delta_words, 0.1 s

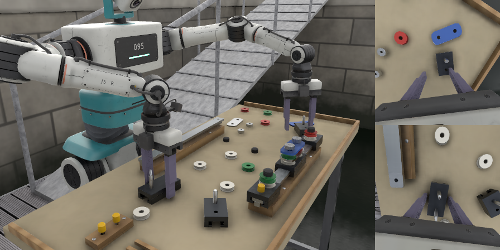R -77 446 750, 1 100 0, 74 -1 -67, 68. L 399 425 1133, 5 100 0, 100 -5 -3, 73. Base. Camera 463, 0 34 94, 100 1 0

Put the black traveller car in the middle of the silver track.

R right 3 down 1 tipaway 0 close 32 L left 3 down 21 away 2 tipleft 3 open 1 B500500500
